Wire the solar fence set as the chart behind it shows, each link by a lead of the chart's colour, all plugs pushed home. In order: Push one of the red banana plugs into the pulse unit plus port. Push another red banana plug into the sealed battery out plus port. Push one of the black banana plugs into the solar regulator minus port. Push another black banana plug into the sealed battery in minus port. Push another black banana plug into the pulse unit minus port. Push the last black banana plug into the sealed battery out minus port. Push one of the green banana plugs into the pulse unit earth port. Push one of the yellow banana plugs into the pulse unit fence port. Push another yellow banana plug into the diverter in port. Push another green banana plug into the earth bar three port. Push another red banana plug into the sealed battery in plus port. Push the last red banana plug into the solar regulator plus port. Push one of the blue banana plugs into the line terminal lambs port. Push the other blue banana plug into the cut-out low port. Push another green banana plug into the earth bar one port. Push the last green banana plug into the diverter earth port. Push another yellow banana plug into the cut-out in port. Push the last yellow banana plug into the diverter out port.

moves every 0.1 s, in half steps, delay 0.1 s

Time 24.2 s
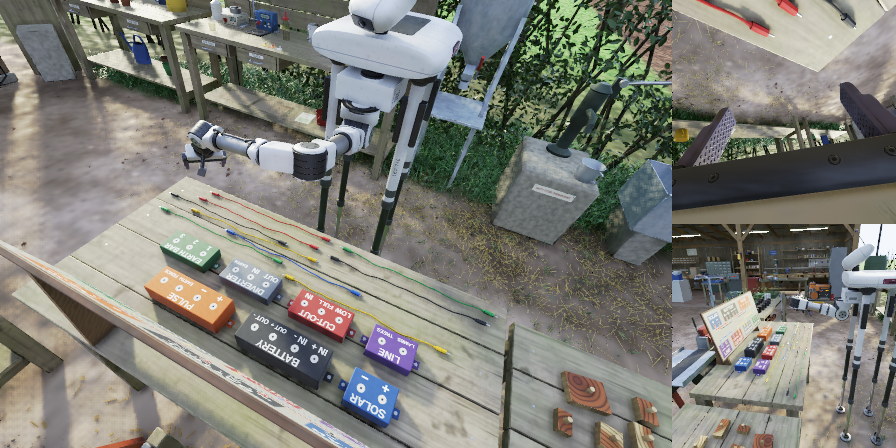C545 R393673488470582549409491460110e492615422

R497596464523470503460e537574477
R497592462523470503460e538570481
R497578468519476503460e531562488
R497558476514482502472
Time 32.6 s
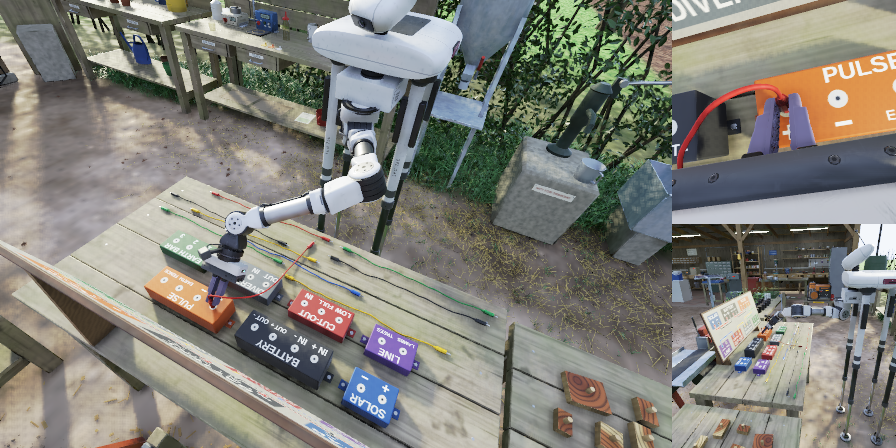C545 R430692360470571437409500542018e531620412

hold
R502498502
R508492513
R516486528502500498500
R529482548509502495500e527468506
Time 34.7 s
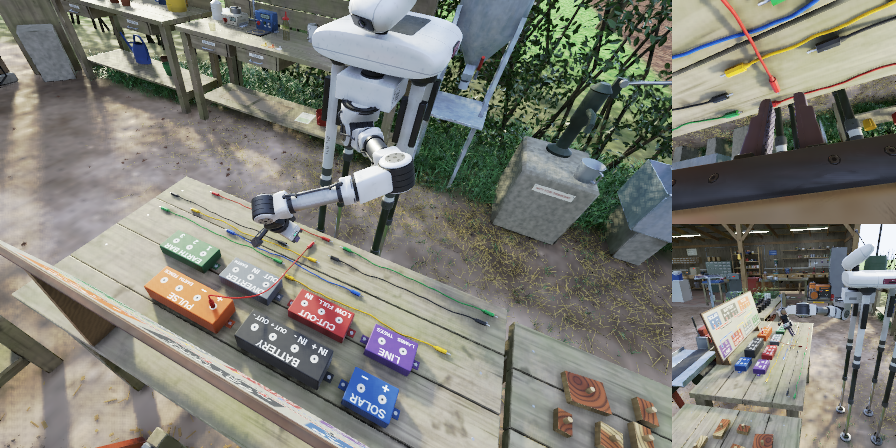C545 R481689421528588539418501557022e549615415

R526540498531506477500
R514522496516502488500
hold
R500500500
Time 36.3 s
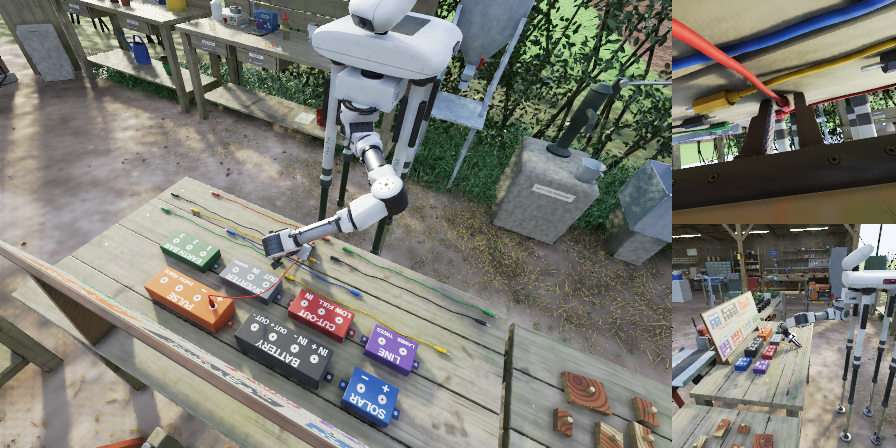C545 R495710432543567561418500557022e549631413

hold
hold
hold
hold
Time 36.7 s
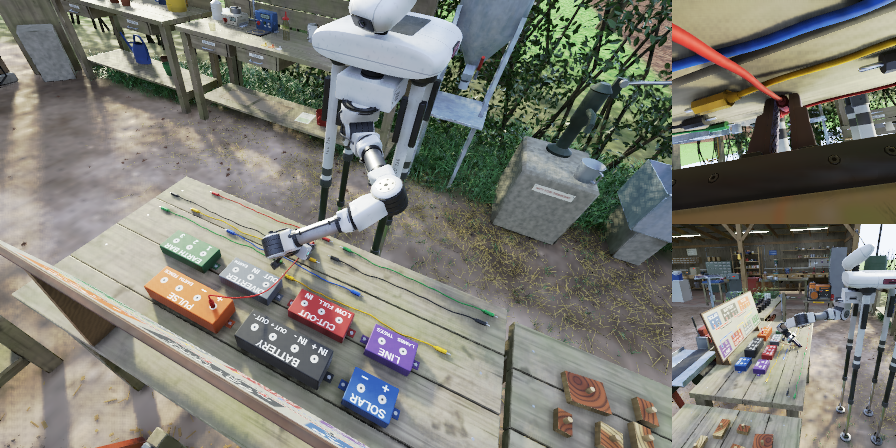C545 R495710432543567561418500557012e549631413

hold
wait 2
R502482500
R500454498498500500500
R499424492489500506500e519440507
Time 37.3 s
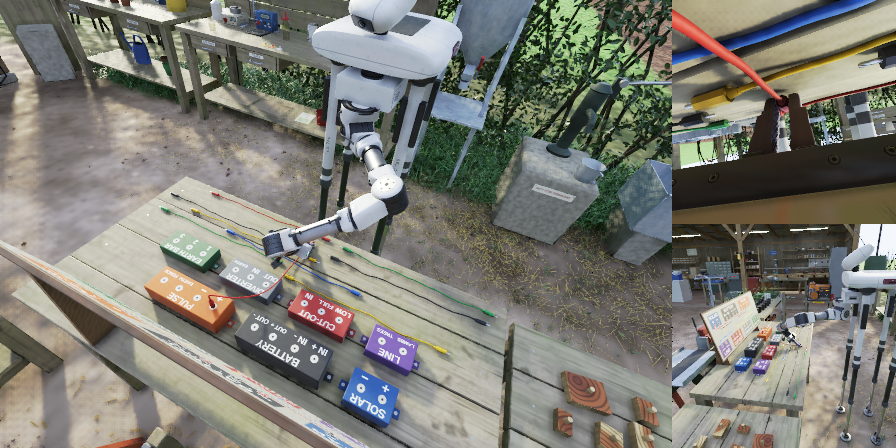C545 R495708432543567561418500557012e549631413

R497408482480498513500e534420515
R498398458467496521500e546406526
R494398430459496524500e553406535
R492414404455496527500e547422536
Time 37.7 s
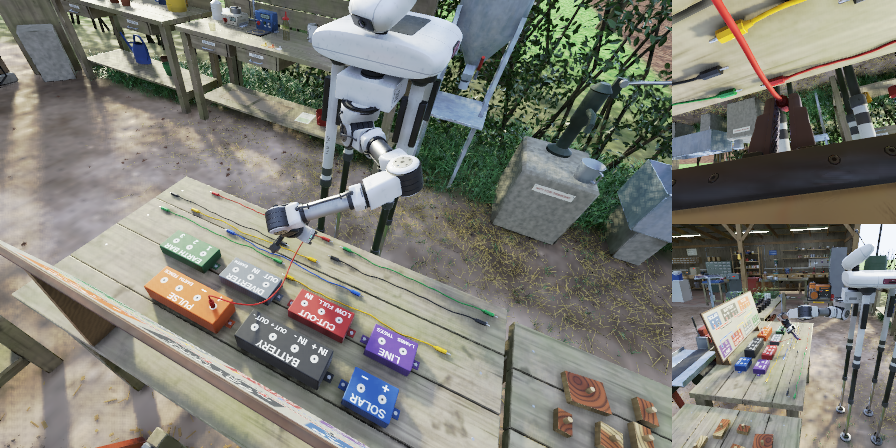C545 R494689426534581549417501556012e556616416

R492436386453496527500e543444532
R492458372454496529500e536466525
R489474366452496529500e536500515
R485486363452496529500e533528505
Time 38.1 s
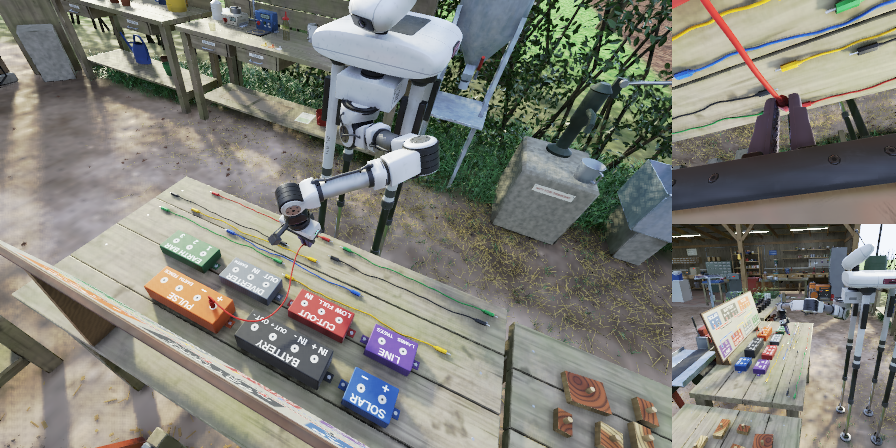C545 R493677402516597520415503553012e565603423

R478494362451496527500e525530503
R472500361451496527500e514524500
R466504361452496529500e508524497
R461512364452496529500e503534492
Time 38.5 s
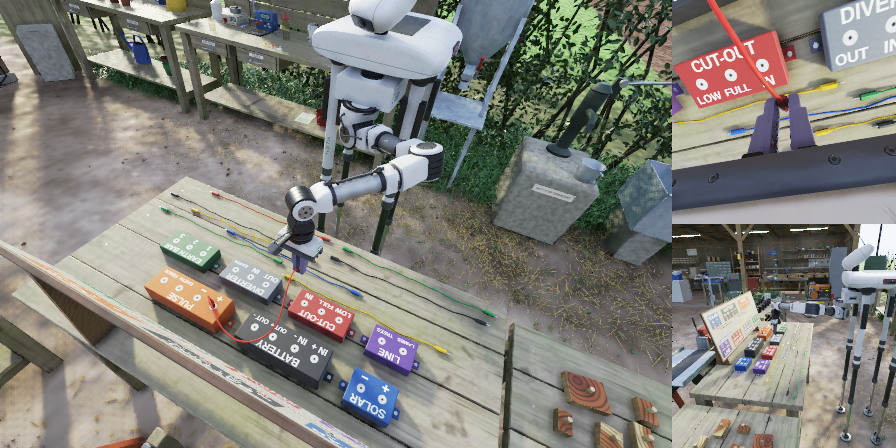C545 R489675378499600491413504549012e570608424

R455518369452496529500e496540488
R453522381452496529500e496546488
R455522397452496529500e499548490
R462520420459496524500e497546490
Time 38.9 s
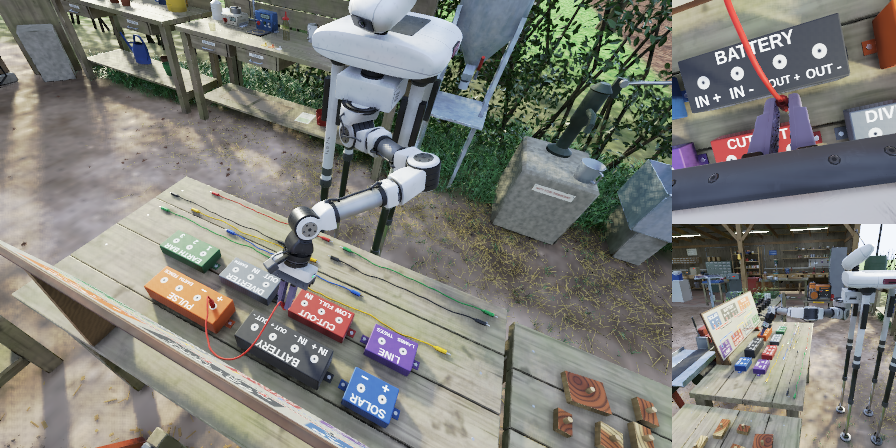C545 R480678348479587455411502545012e569615422

R470516444468496519500e497542492
R482512470483498510500e495526495
hold
R498502500498500500500
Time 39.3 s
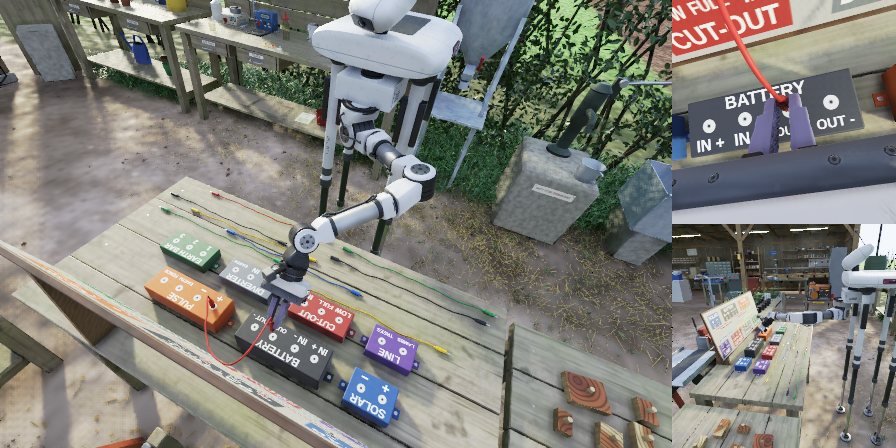C545 R475680338471575440410500543012e568623420

hold
hold
hold
R500502500
R500502500
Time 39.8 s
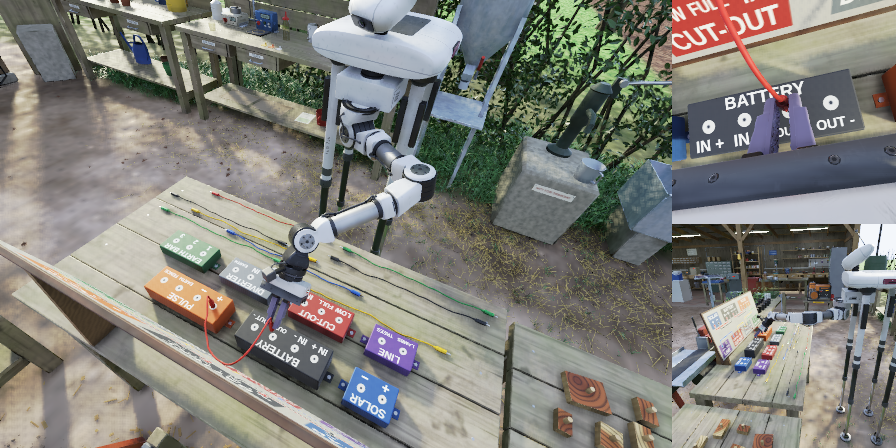C545 R475680338471574439410500543012e568623420

R500502500
R500502500
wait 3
R503518504
R503534504
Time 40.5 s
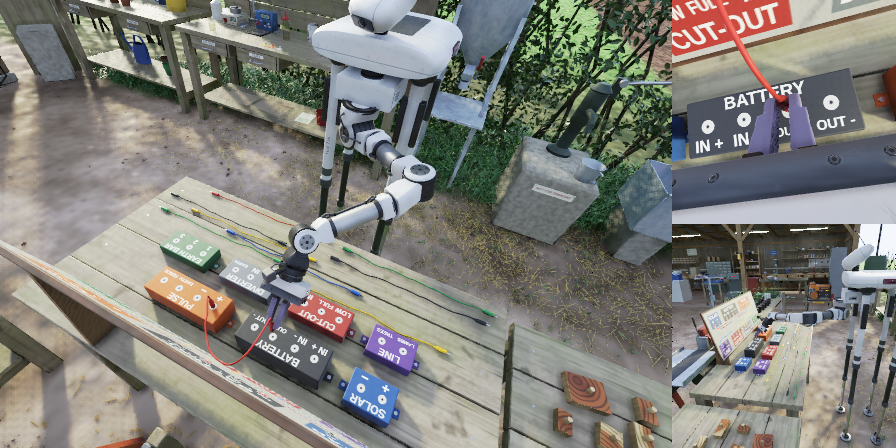C545 R475681338471574439410500543012e568623420

R500536498
R497524492
R497516494
R500512498
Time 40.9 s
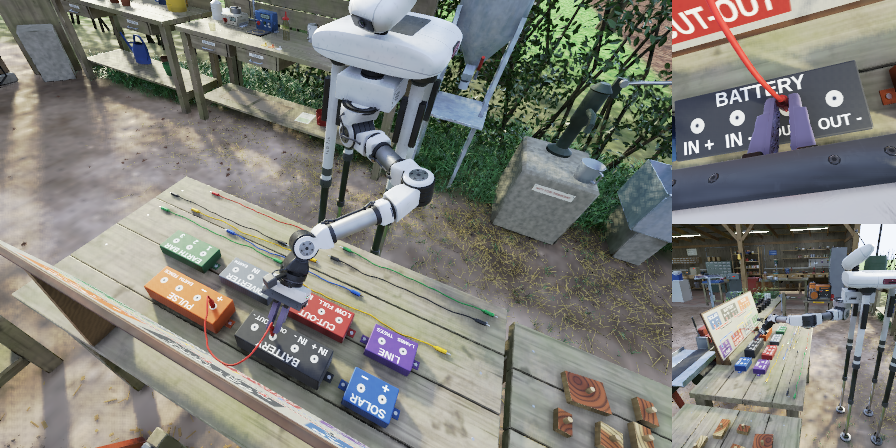C545 R475687338471574440410500543012e568627420

R500510500
hold
hold
hold
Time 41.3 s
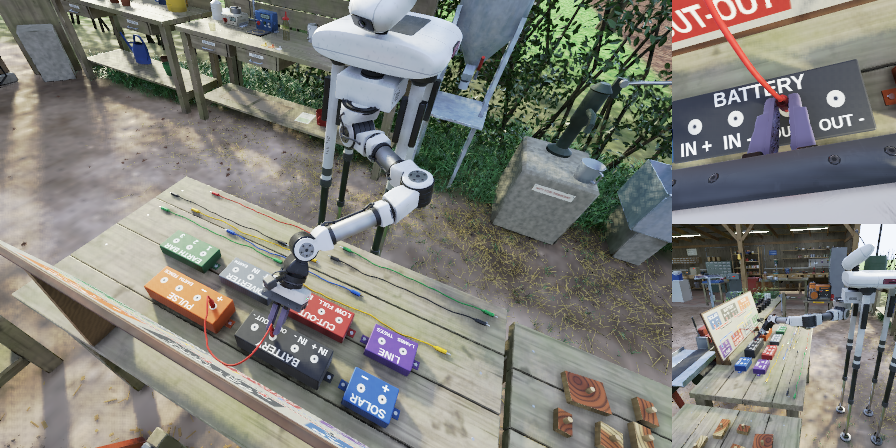C545 R475688338471574439410500543012e568628420

R500516500e500500500
R500526500e500506500
R500530500e499512496
R500532500e500516500
R500532500e493512497
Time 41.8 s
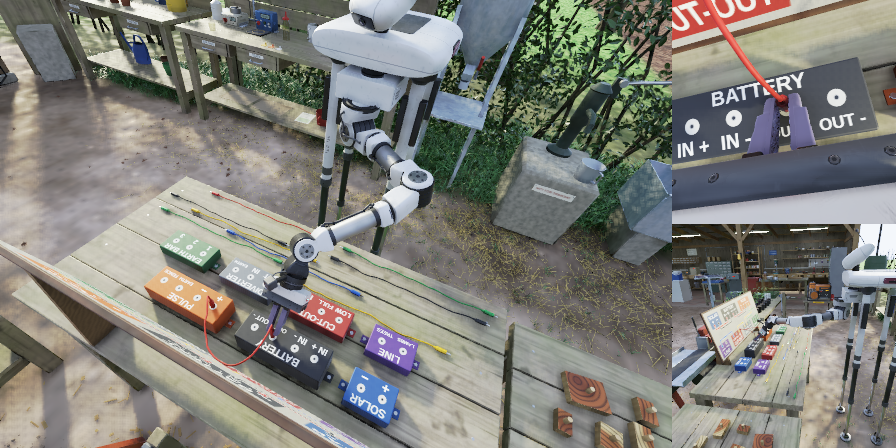C545 R475689338471573438410501543012e568629419

hold
hold
hold
R500512502
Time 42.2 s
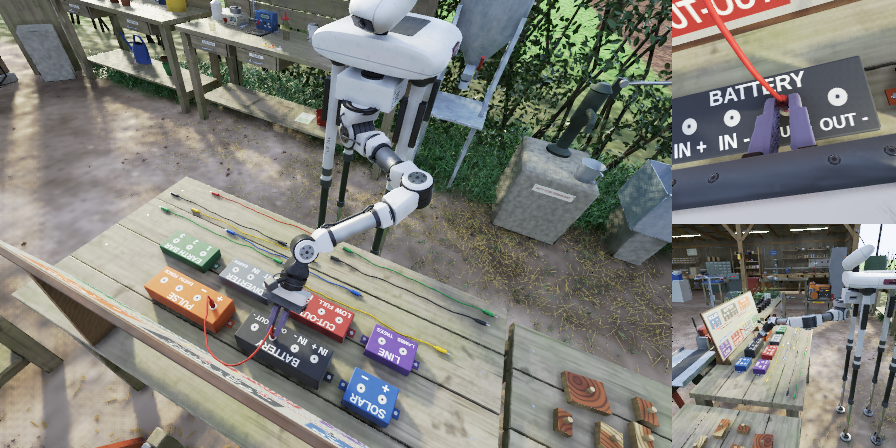C545 R475690338471573438410500543012e568630420

R500500502506500499510
R500498502
hold
hold
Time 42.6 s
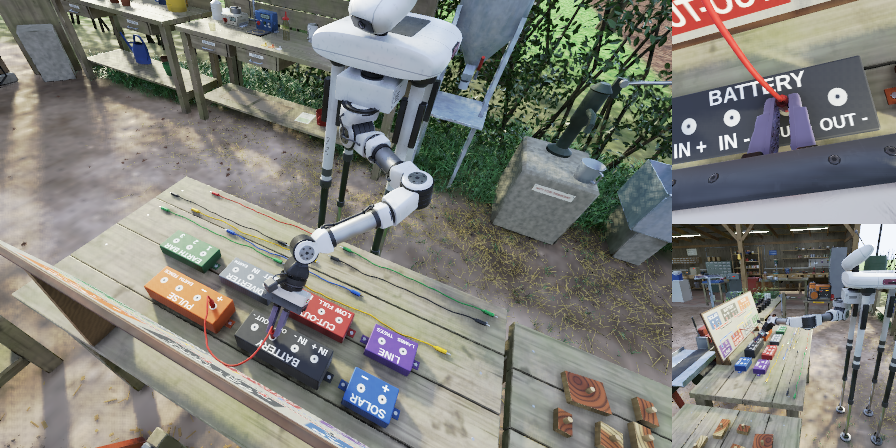C545 R475690338471574439410500543015e568629420

hold
hold
R502498502
R510492517
R523484535500502498500e528480514
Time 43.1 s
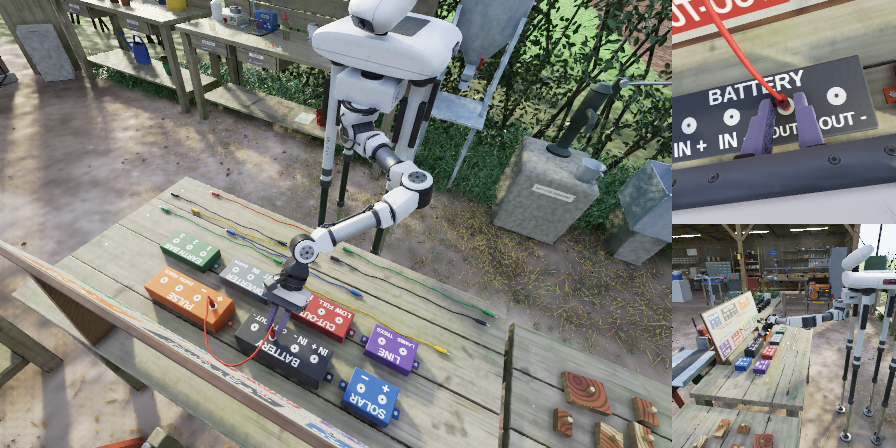C545 R475690338471574440410500543022e568629420

R547478548503506490500e546464526
R574476554505514481500e556444537
R602482552510522472500
R624488547515528464500
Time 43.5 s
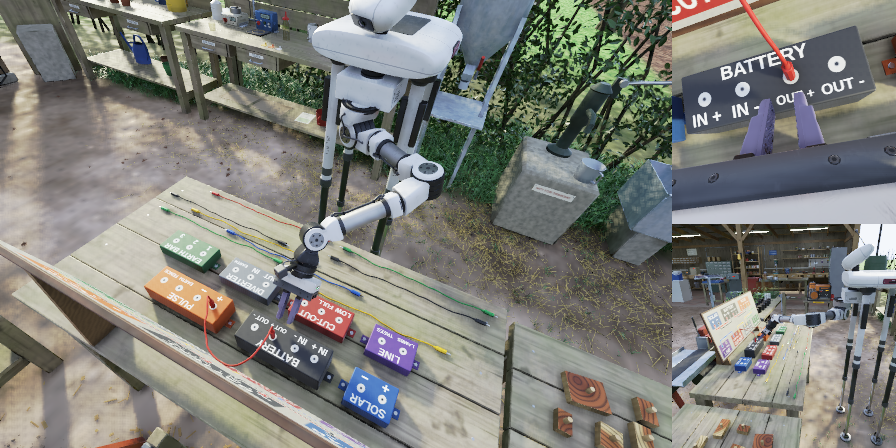C545 R484686347473577442412505547022e577622425

R635494538516530459500
R638498531516532457500e546446552
R641502525516532457500e539454549
R641502523516532457500e533460546
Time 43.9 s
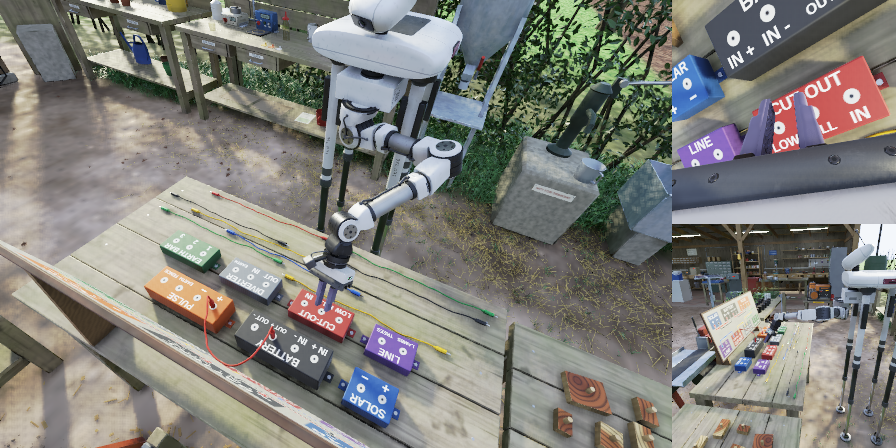C545 R507684354483586453424519563022e588610435

R640502521516530459500e534476544
R640500521514530460500e538498541
R640500521514530458500
R638502521514530458500e532502538
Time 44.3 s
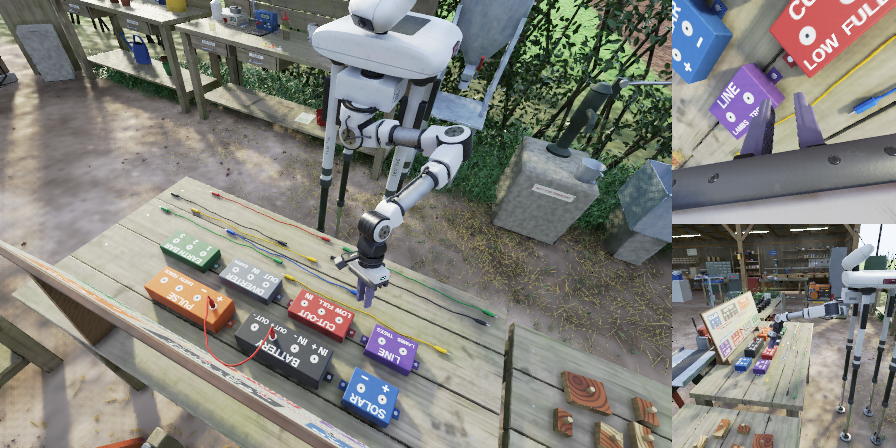C545 R539684360502594465451531581022e596605445

R636500521514530458500e529504536
R636502521516530459500e525496537
R638500519516532459500e521492535
R638500519514532458500e525504537
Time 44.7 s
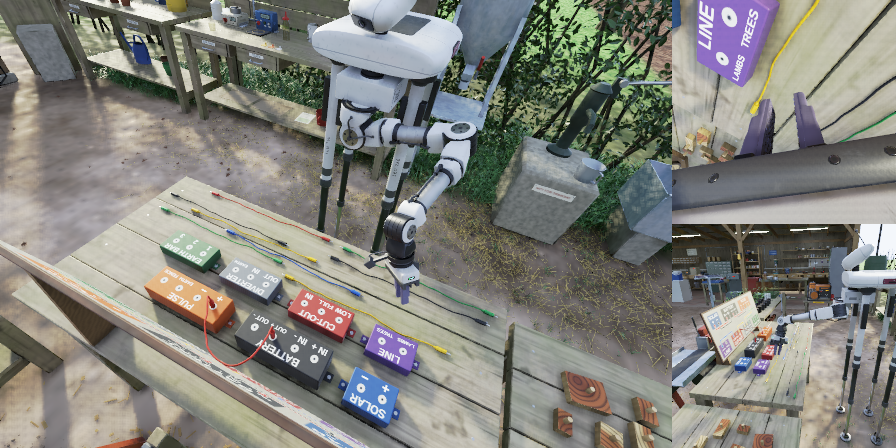C545 R567684364523593472479533592022e602606452

R636502519514530458500
R634506519514530458500
R633516515514530460500
R631526512514530460500e520518527
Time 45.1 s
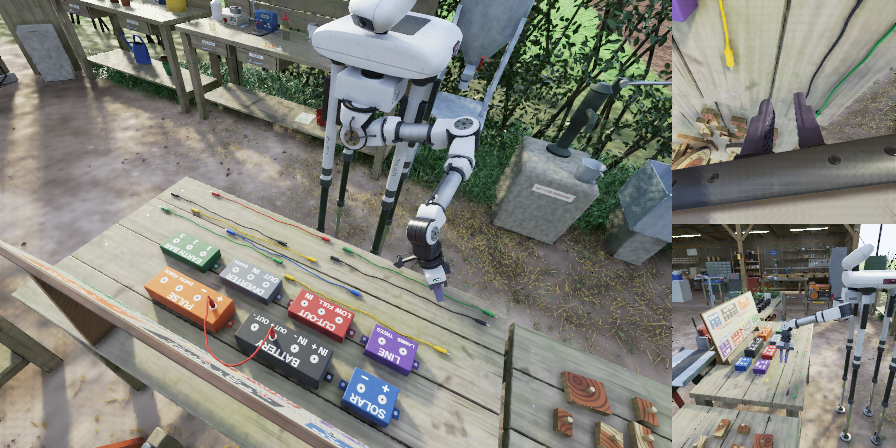C545 R595685368544586474509524597022e606605460

R614540504514530460500e518532516
R589552498512530460500
R557554490511526466500
R533548489508520473500
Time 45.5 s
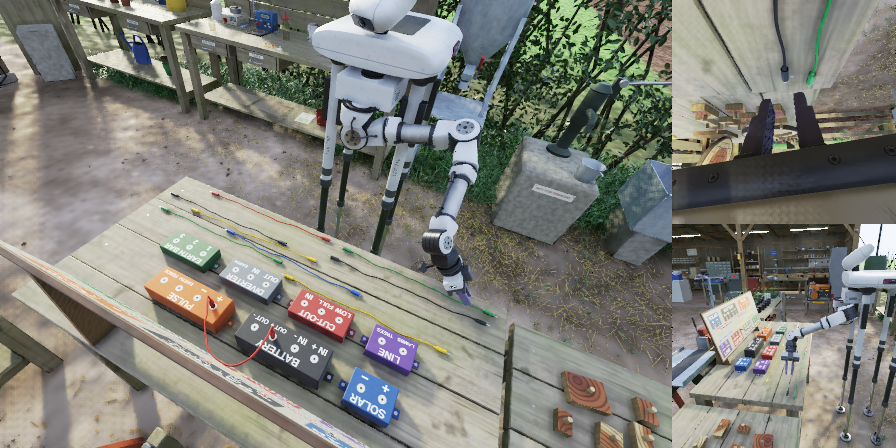C545 R618692370561574471534508594022e610610463

R513528492504512485500
R504510497
hold
hold
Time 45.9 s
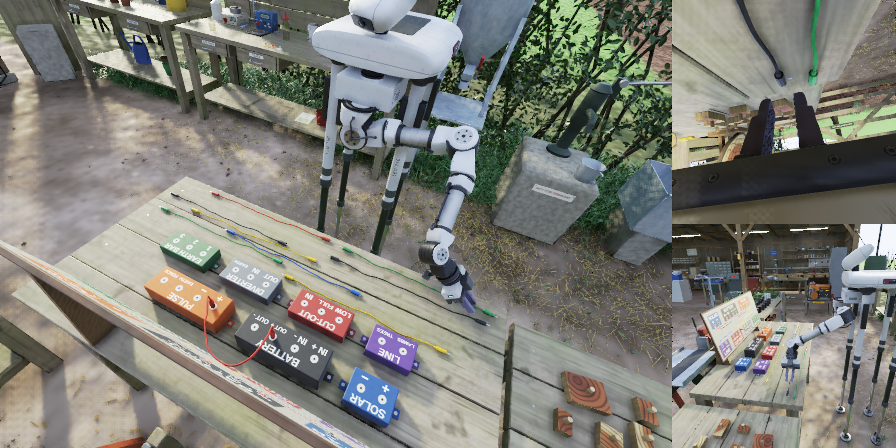C545 R623699368567567468543500590022e609613460

hold
hold
hold
R500498500
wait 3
R517516490
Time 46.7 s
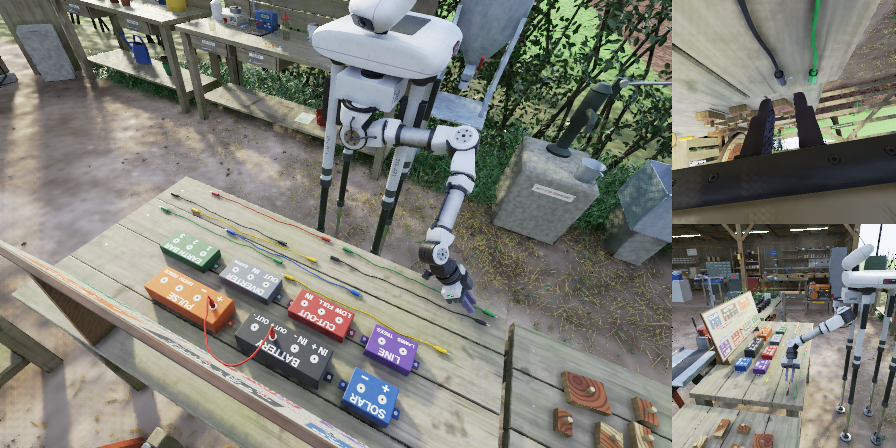C545 R623699368567567468543500590022e609613460

R535532479
R545548473
R543550476500500498500
R528544484
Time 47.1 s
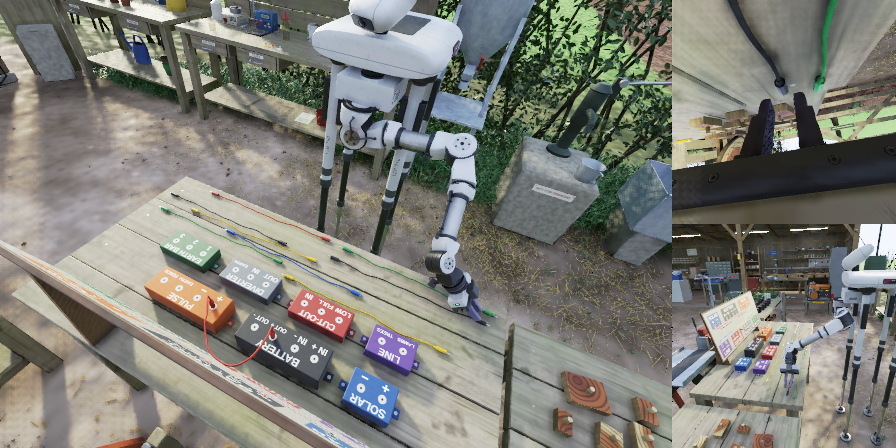C545 R630706364567567468543500590022e609618458

R515532492
R506518497
hold
R502508500500500500478
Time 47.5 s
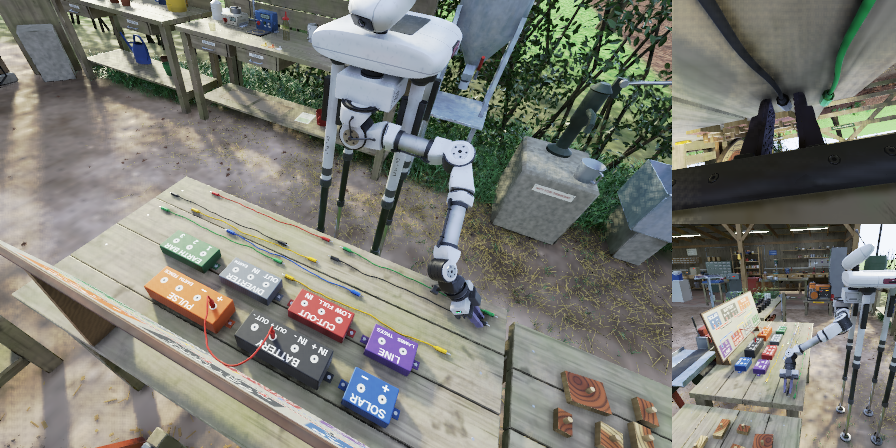C545 R632710362567566468543500590022e609624456

hold
hold
hold
hold
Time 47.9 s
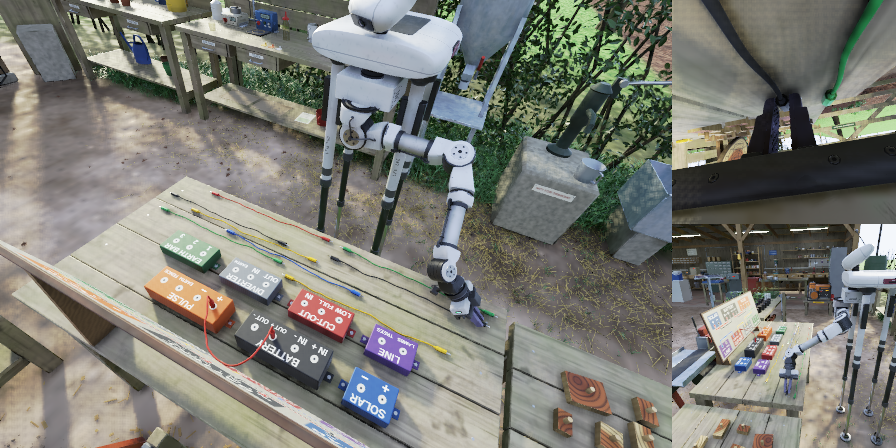C545 R632710362567566467544501590012e609624456

hold
hold
hold
R502484502e498482500
R500458500500498502500e499466506
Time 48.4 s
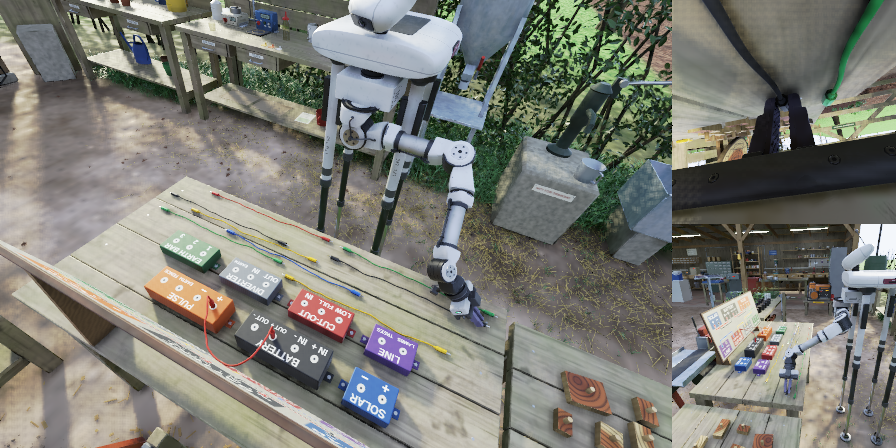C545 R632710362567566467544501590011e609624456

R493426495495494509500e500450512
R483414496493486519500
R462406487488476532500
R438410478486470540500
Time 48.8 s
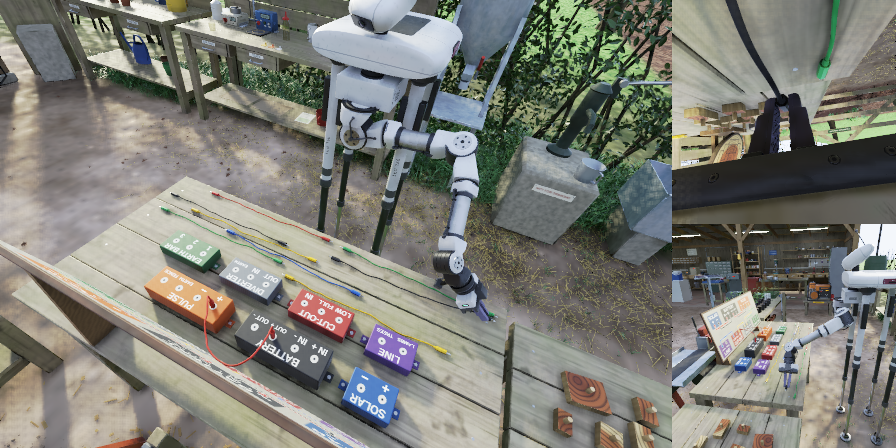C545 R631698362565570468539505592011e609615459

R417424469484466545500
R400446464484466545500
R387468457484466545500e479506463
R383484456484468545500e478514459
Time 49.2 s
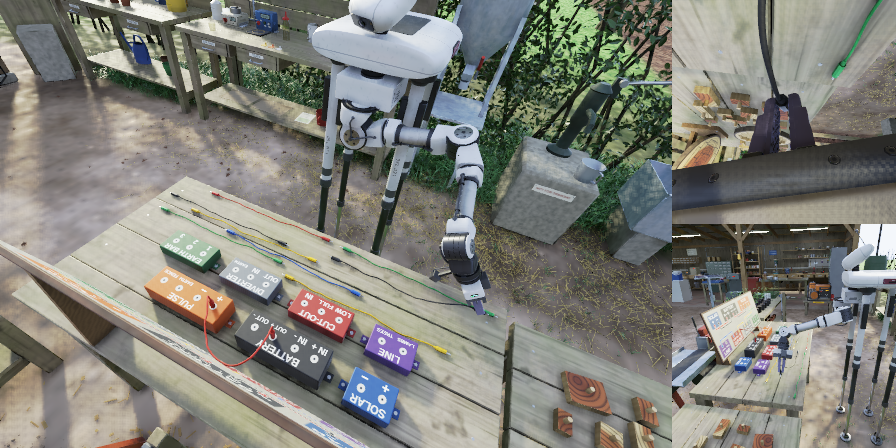C545 R618683357550582472517522596011e607612457

R381494456484468547500e478520459
R381498458484466547500
R381500456484466547500
R381500456484466545500
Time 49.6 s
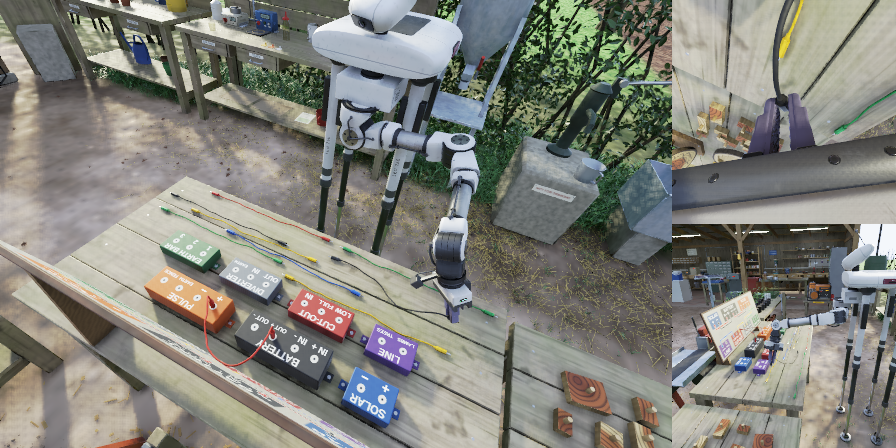C545 R591680347526592472481533592011e602615449

R380500454484468545500e479530469
R380500452484468545500e477530469
R382502448482466545500e475534467
R385508442484466547500e471540466
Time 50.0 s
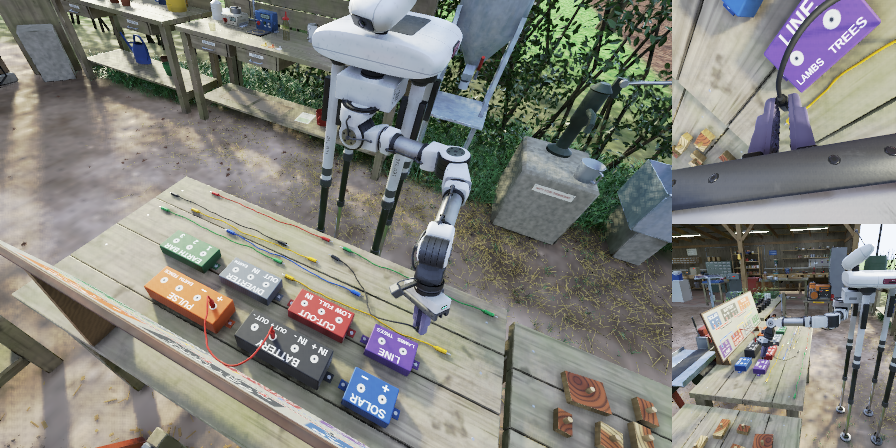C545 R570680339506594466454533582011e598622442

R389512433484468547500
R399516427482468545500
R415522427482466545500
R433524429484466545500e466550473
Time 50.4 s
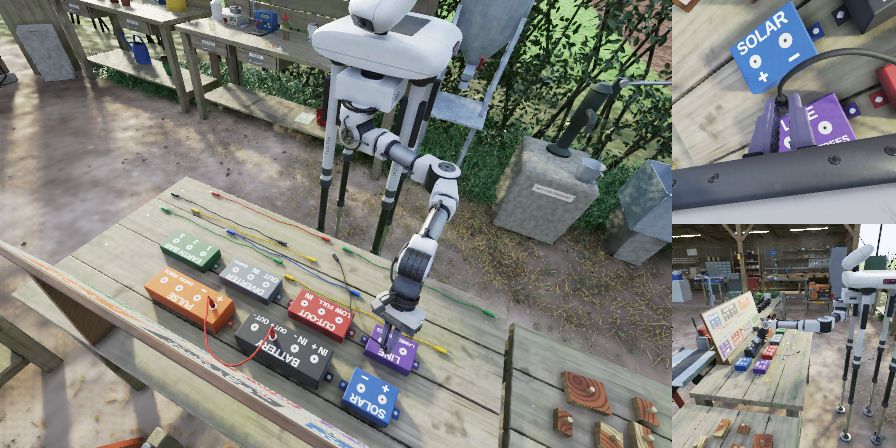C545 R544682325483587453424519562011e591631434

R455522438485472538500
R473518451488480528500
R488512473492488515500
hold
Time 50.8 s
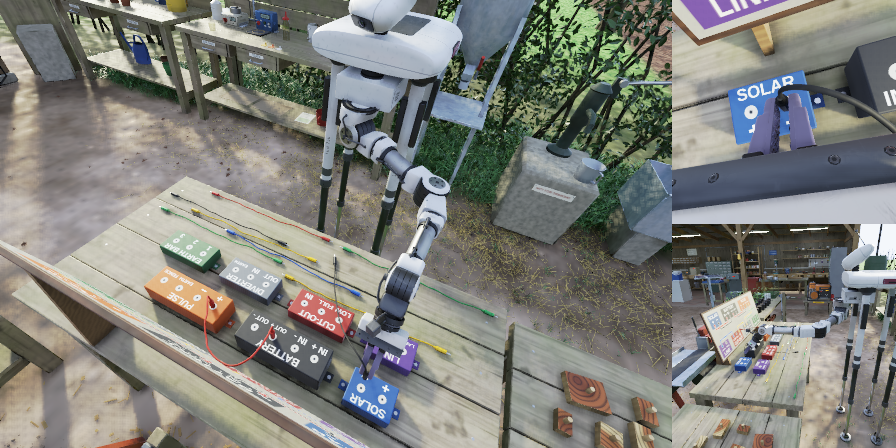C545 R533686312472576441411502545011e585641430

hold
hold
hold
hold
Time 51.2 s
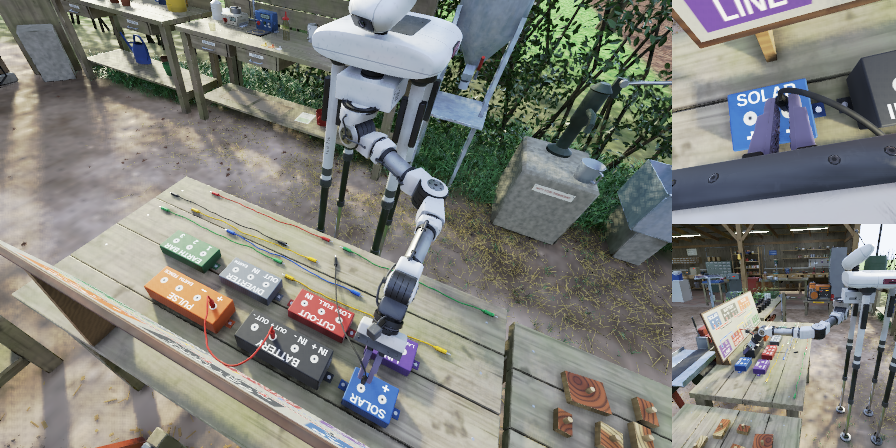C545 R533687311471574439410500543011e584642430

hold
R502520502
R505538503
R502538498
R497524492
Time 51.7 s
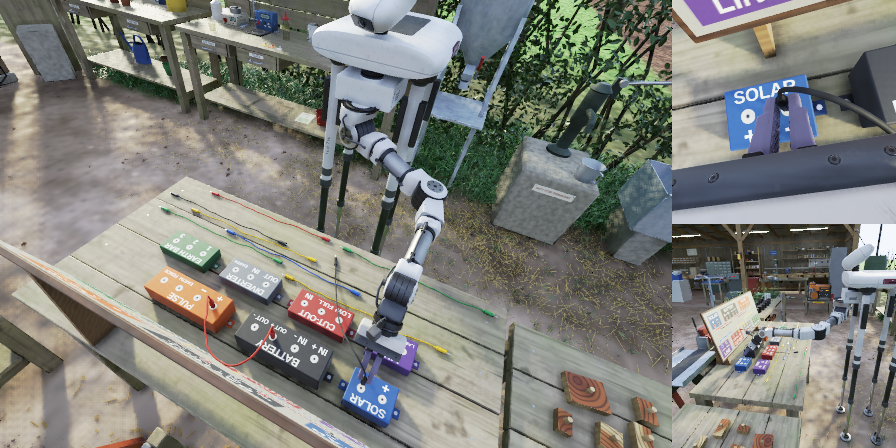C545 R533691311471574439410500543011e584644430

R495514493
R498514498
R500512500
hold
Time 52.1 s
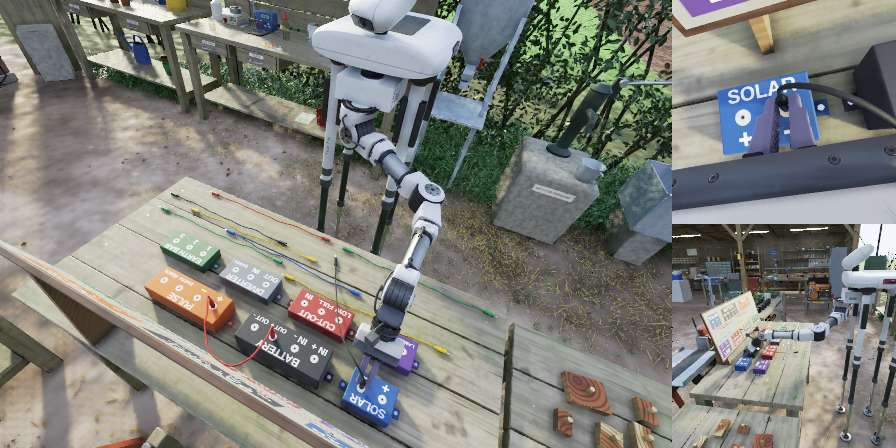C545 R533694310471574439410500543011e583646429

hold
hold
R500518500
R500526500
R500532500
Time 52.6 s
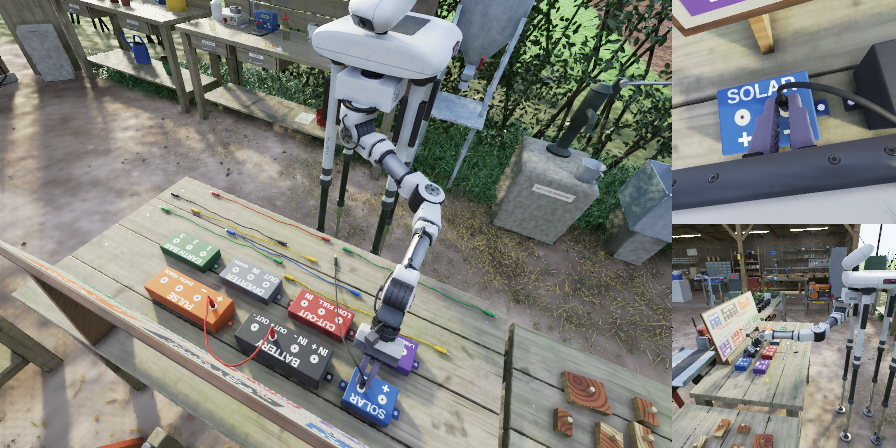C545 R533695310471574439410500543011e583647430

R500534500e493508495
hold
R500528500
hold
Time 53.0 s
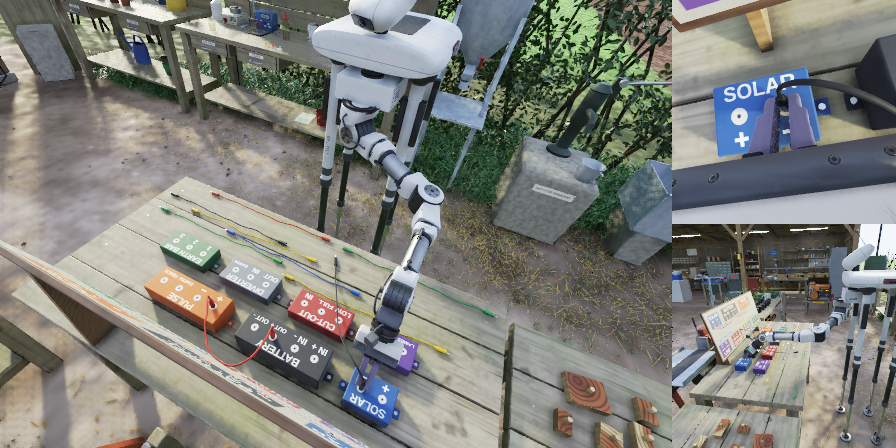C545 R533697310471573438410500543011e583648430

hold
R500512500
R500502500506500497511
R500498500
hold
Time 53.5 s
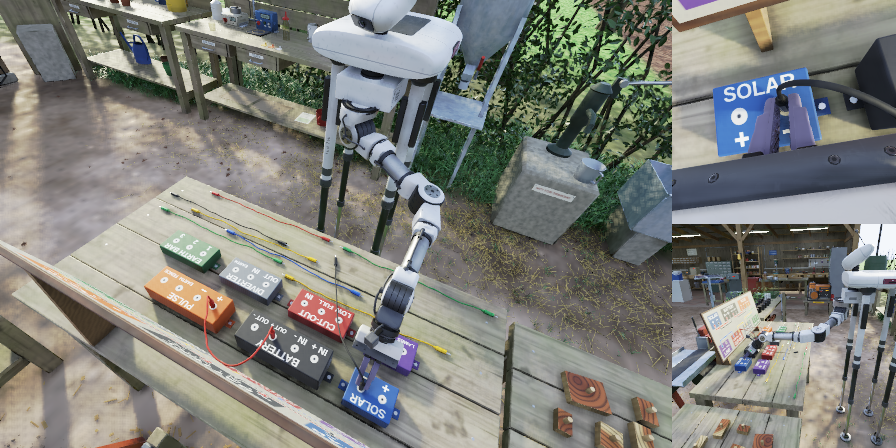C545 R533697310471574439410500543011e583647430

hold
hold
hold
R502500502
R508494515
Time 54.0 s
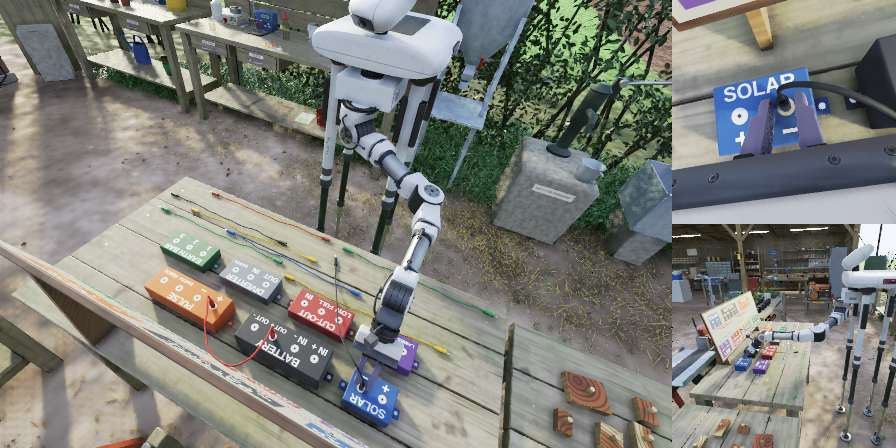C545 R533696310472574439410500543022e583647429

R513486533502500500500
R518480554510496497500e540474527
R516478572521494491500e538454525
R511478591532490485500e529442518
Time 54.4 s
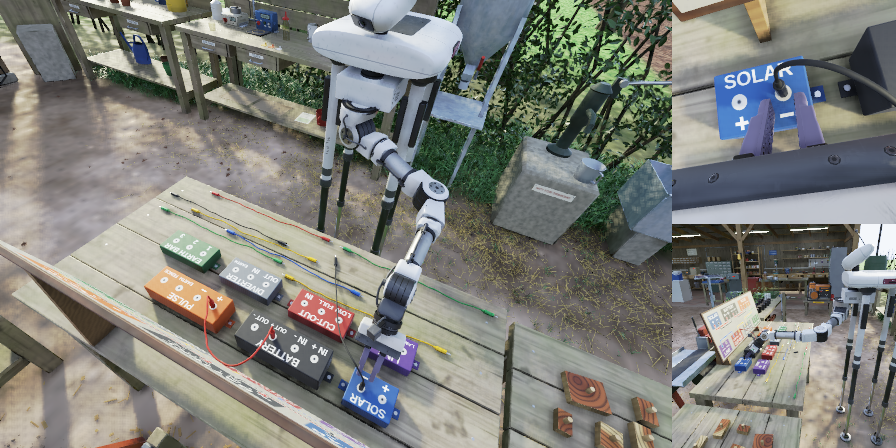C545 R535694316473576441409500542022e588645433

R505480606544488484500e515438508
R500482613550486483500e506438499
R496486616552486483500
R490488617552486483500
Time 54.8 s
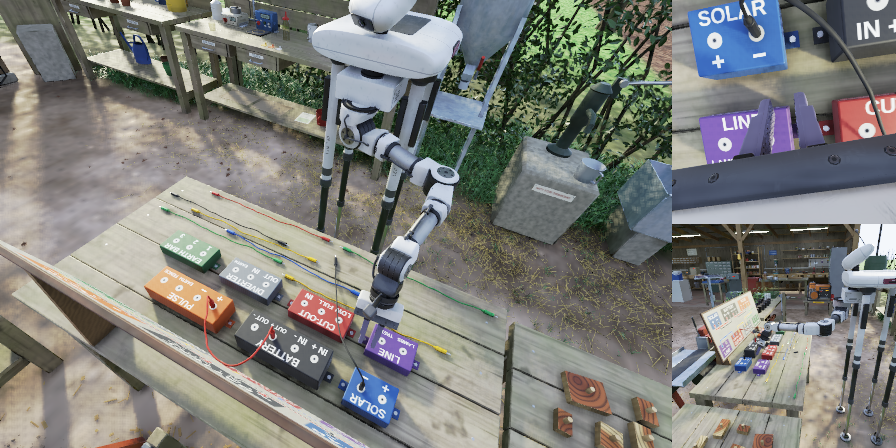C545 R537690336485591462406499535022e592633435

R486490615552486485500e482456486
R484490615555486486500
R482492614557486486500
R480494614557486488500
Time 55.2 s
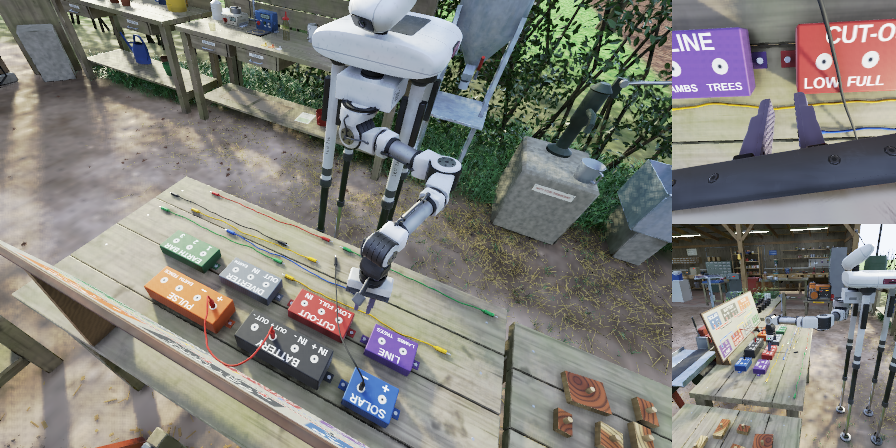C545 R534688360498600495403499525022e590624434

R478500612557486488500e475500479
R473510611559486490500e473506478
R470522605559486492500e468498476
R468536587559486492500e455502468
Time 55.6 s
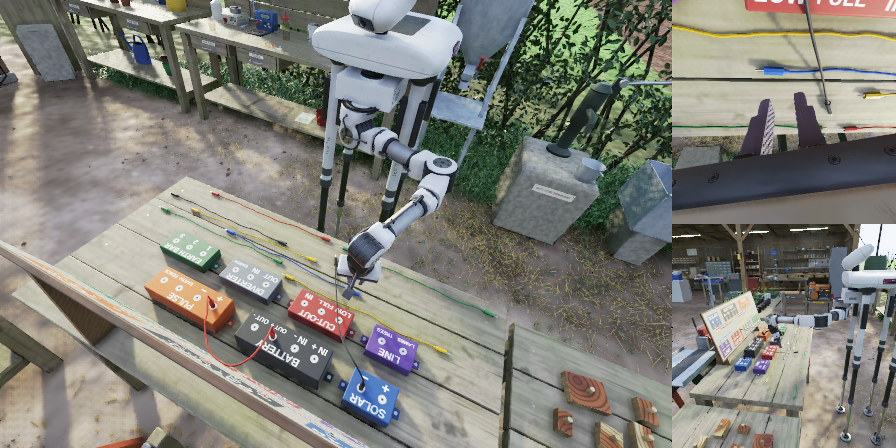C545 R530688382504594534401499515022e586624430

R469544563559486492500e440518458
R471544538552488495500e444540463
R476538519538490497500e451538471
R487522508522494499500e471522480
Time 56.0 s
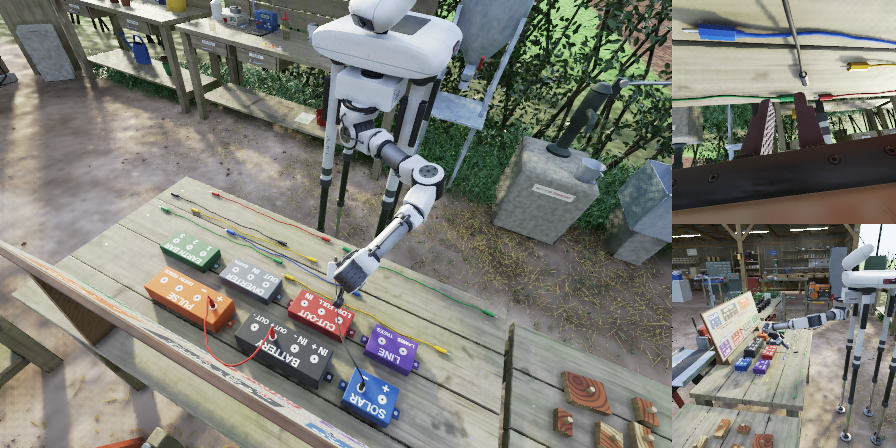C545 R523696396504573568400500505022e576627423

R494508503508498499500
hold
hold
R496508517
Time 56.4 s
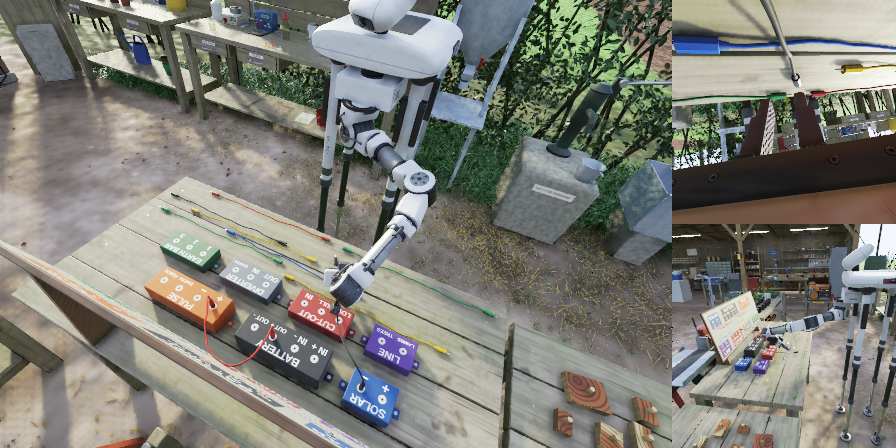C545 R522699397503567575400501503022e572630421

R493518537500498500500
R488530558500496500500
R487536566
R486540561498496502500
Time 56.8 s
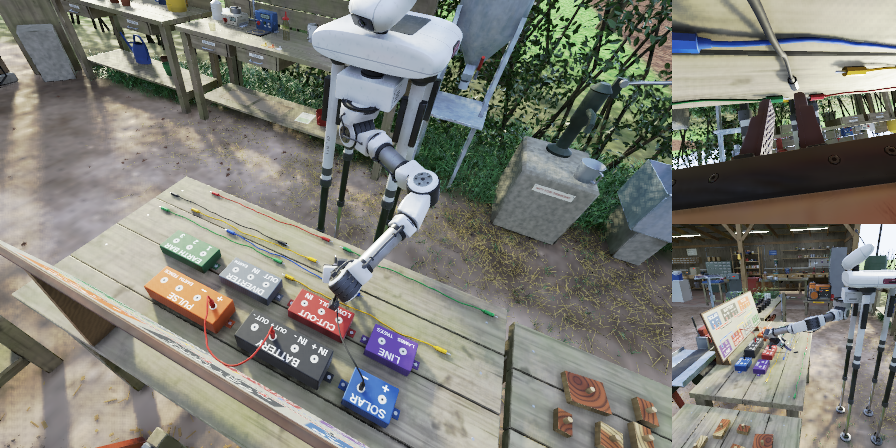C545 R521701402502567575400501502022e575631423

R491540548498496502500e520510511
R494534529500496500500e509510507
R498524512
R499512504500498500500
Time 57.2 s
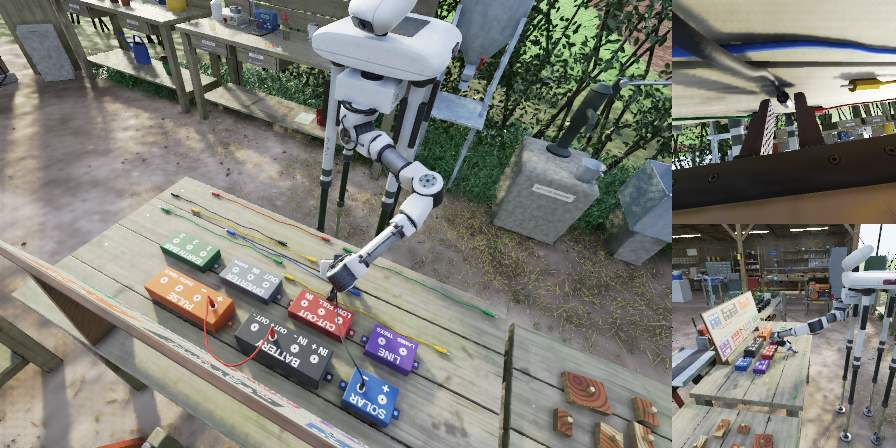C545 R518710414500567574400500499022e580634426

R500510502
R500510502500500500478
hold
hold
